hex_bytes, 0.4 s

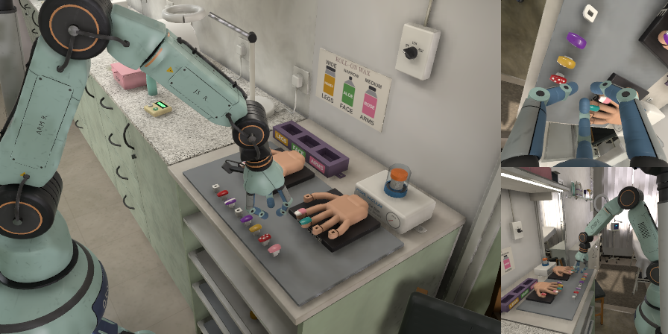R 45 651 753, 20 97 12, 82 -23 52, 23, tips 0 -20 147, 17 9 147, -16 10 147. Base. Camera 1619, 0 58 82, 100 1 0

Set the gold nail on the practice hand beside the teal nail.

8AE56987F6DA7FF803D0D800800800800800800800800800800800800
